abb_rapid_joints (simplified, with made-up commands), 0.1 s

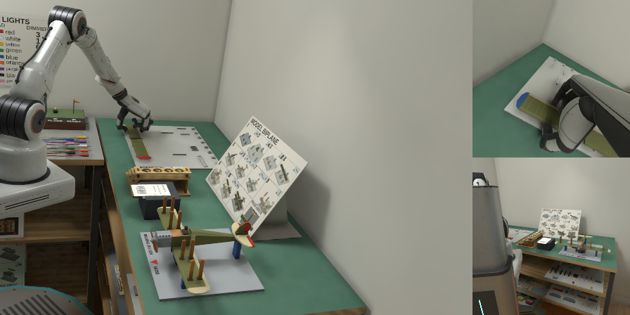R joints -29 41 91 -63 38 95, 721 283 16, 6 15 -99, 87 -49 -2, 32, tips 22 30 160, 22 104 161, 9 61 105, -14 57 94, -30 56 85. Torso joints 485. Base. Camera -599 -1291 793, 74 56 -38, 64 -75 16
MoveAbsJ [-29.4,40.7,90.9,-63.2,38.1,94.5], v10, fine, tool0;
g_MoveTo 31.6;
Set_thumb [22.4,29.7,159.5];
Set_index [22.3,103.9,160.7];
Set_middle [9.1,61.4,105.1];
Set_ring [-13.8,56.9,94.1];
Set_little [-30.2,55.6,84.7];
Set_torso [484.7];
Set_base [0.0,0.0,0.0];

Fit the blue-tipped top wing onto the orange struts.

MoveAbsJ [-29.4,41.4,90.9,-64.1,37.6,95.8], v60, fine, tool0;
g_MoveTo 31.9;
Set_thumb [22.4,29.6,159.5];
Set_index [22.1,104.0,160.7];
Set_middle [9.1,61.4,105.2];
Set_ring [-13.9,56.9,94.6];
Set_little [-29.5,55.2,84.2];
